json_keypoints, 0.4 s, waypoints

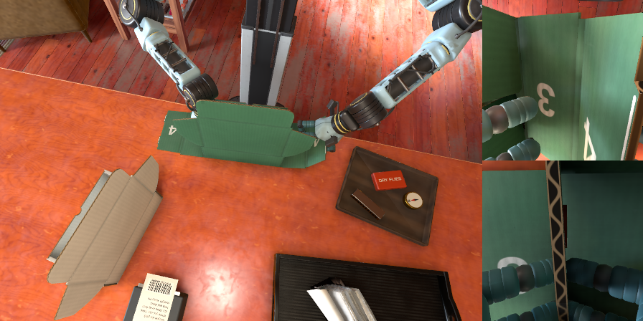R 454 -99 6, 1 0 -100, -8 100 0, 0, tips 19 -6 108, 19 8 108, -19 7 107, -19 -7 107. L 427 208 34, 4 -44 -90, -8 90 -44, 33, tips 19 25 109, 19 -25 109, -19 -25 110, -19 25 109. Base. Camera 826 76 744, -38 -7 -92, -22 98 2
{"right": {"points": [453.3, -98.9, 126.1, 455.0, -108.7, 6.1, 453.4, -88.8, 6.1], "thumb": [18.5, -5.7, 107.6], "index": [18.6, 8.0, 107.8], "middle": [-18.6, 6.8, 107.2], "ring": [-18.6, -7.4, 107.2]}, "left": {"points": [422.2, 260.0, 141.8, 424.9, 231.4, 22.3, 429.0, 183.7, 45.7], "thumb": [18.6, 24.9, 109.2], "index": [18.6, -24.6, 109.0], "middle": [-18.6, -24.5, 109.5], "ring": [-18.6, 24.9, 109.1]}, "base": [0.0, 0.0, 0.000]}

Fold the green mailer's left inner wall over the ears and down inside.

{"right": {"points": [453.6, -99.9, 121.0, 454.5, -109.7, 1.0, 452.9, -89.8, 1.0], "thumb": [18.5, -1.8, 104.8], "index": [18.6, 1.1, 103.0], "middle": [-18.6, 3.1, 106.4], "ring": [-18.6, -2.8, 105.4]}, "left": {"points": [427.4, 207.9, 194.5, 429.7, 181.2, 74.6, 433.8, 133.5, 96.9], "thumb": [18.6, 24.3, 109.0], "index": [18.6, -25.0, 108.7], "middle": [-18.6, -25.3, 108.8], "ring": [-18.6, 23.8, 108.3]}, "base": [0.0, -0.1, 0.000]}
